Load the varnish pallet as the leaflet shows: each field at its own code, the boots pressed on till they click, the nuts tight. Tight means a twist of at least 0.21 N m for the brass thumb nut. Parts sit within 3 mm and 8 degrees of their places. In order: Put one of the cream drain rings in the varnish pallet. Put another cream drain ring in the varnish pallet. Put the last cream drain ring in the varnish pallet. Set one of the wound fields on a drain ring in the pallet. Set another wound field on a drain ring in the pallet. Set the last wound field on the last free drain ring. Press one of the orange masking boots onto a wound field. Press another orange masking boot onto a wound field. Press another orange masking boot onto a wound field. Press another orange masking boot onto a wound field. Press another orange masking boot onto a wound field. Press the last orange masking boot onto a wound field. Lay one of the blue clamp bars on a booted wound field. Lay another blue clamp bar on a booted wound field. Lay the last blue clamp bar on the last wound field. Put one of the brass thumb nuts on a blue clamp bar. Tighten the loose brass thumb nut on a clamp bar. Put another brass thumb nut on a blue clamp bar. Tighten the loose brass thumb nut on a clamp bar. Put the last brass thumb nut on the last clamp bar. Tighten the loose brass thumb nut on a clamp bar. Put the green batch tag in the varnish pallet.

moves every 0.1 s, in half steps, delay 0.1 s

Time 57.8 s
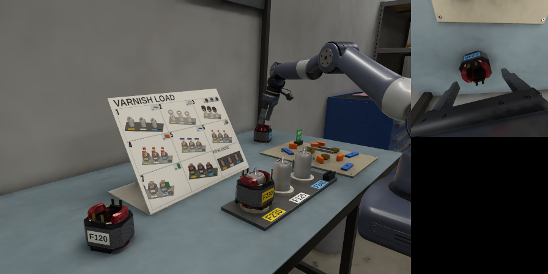C514 R569564560478597512452500412099e607496473

hold
R500498500
R500498500
hold
hold
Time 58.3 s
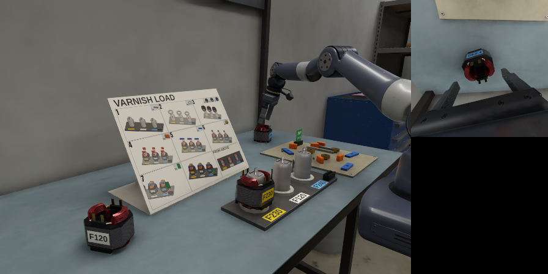C514 R569564562478597512452500413099e607498474

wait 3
R501496496
R499496494
R499498496
R500500498
hold
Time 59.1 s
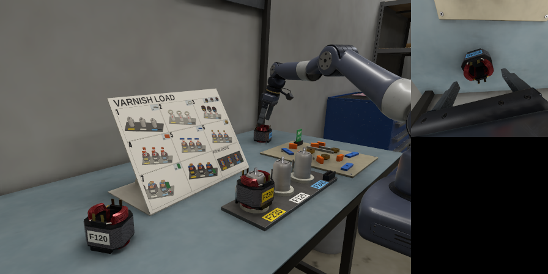C514 R569564561478597512452500413099e607497473

R502500498
R500510498
R500526498
R498544500500498500500
R496552499
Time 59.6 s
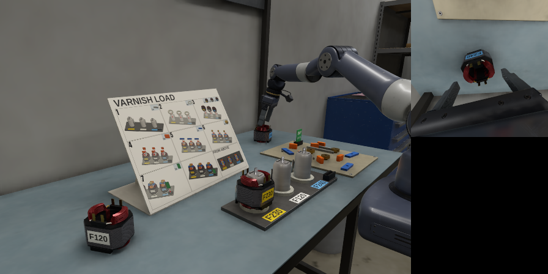C514 R569567561478597512452500413099e606498474

R496550499
R498540498
R500530498
R502520498
R502508498
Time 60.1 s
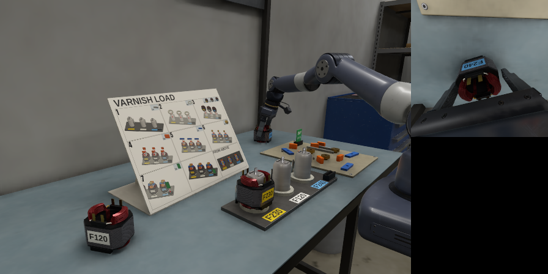C514 R568580562478597512452500412099e606504475

hold
hold
R500498498500500500471
hold
hold
hold
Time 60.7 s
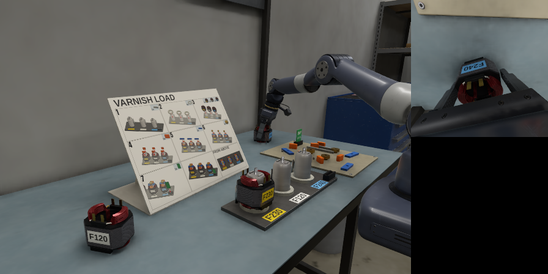C514 R568581562478597512452500412089e606504476

hold
hold
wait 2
R501478490
R501460476500502500500
R502442448502506500500
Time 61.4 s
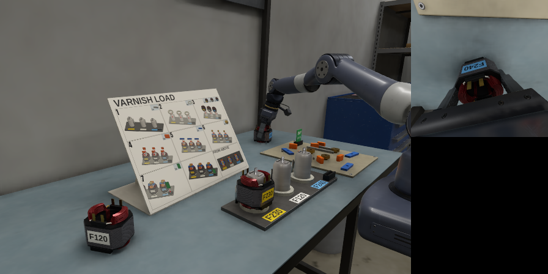C514 R568581561478597512452500412082e606503475

R504432418502506500500
R507440400500506500500
R507454396500508502500
R505462394500508502500
R505462396500506500500
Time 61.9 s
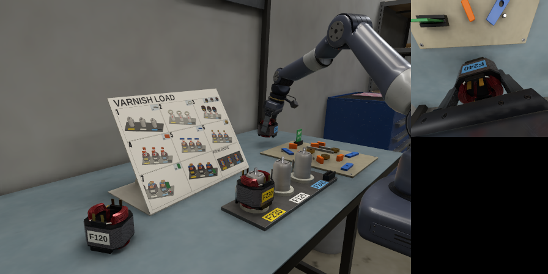C514 R569569539478597514447500415082e607474460

R505462394498506500500
R505464394498508500500
R505464394500508500500
R505464396500506500500
R505464394500506500500
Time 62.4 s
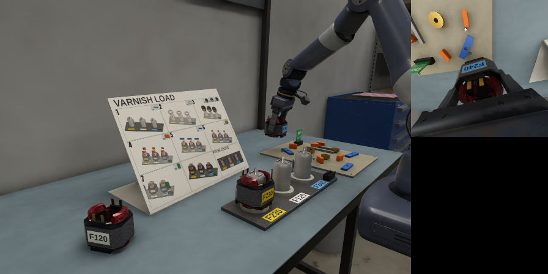C514 R570562513479597515441500419082e611455439

R505466396500506500500
R505466394500508500500
R505466394500508500500
R507466396500506502500
R507466396500506502500
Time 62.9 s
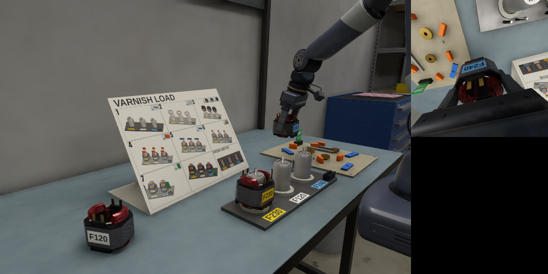C514 R572554481481597517435500424082e617444416

R505466394500508500500
R505468396500508500500
R505474398498506500500
R504482402498506500500
R504492428500506500500
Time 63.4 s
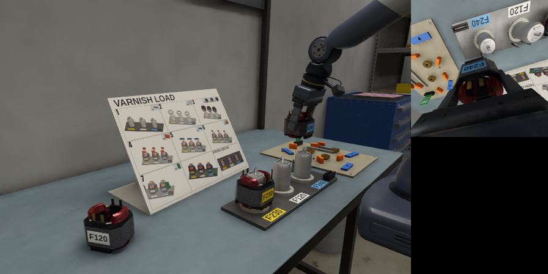C514 R573548453482597518430500428082e630440394

R504500462
R500502484
R499498494
R500494498
hold
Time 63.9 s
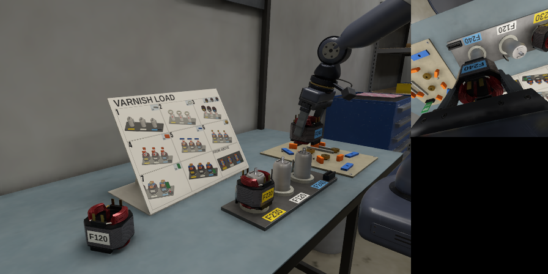C514 R573549441482597518428500430082e636440389

R502492498
hold
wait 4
R502494502
hold
R500492502500502502500
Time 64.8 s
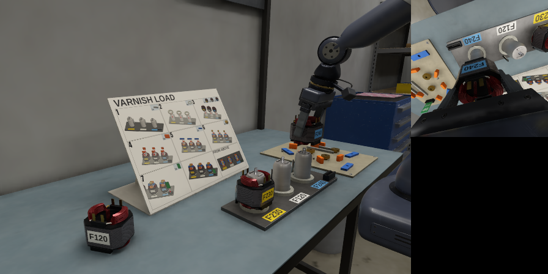C514 R574549441482597518429500430082e636440389

hold
hold
R502506498
R502520498
R500528498
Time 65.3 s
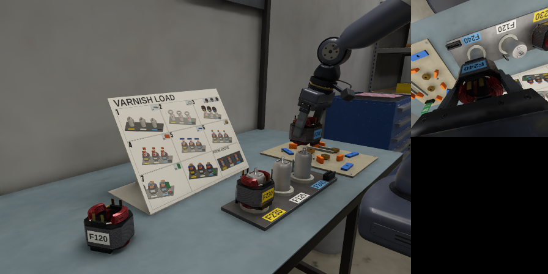C514 R573550442482597518428500431082e635440390

R500528498
R502526498
R502524498
R502528498
R502532498
